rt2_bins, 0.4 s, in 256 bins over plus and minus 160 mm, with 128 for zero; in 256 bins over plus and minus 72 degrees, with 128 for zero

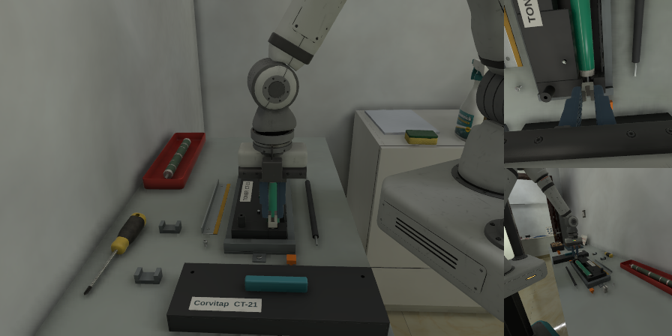R 180 416 76, 0 0 -100, -46 -89 0, 15. Base. Camera -323 661 422, 84 -35 -43, -39 -92 -2

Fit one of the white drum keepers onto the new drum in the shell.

0 128 127 120 128 128 128 232 128 128 128
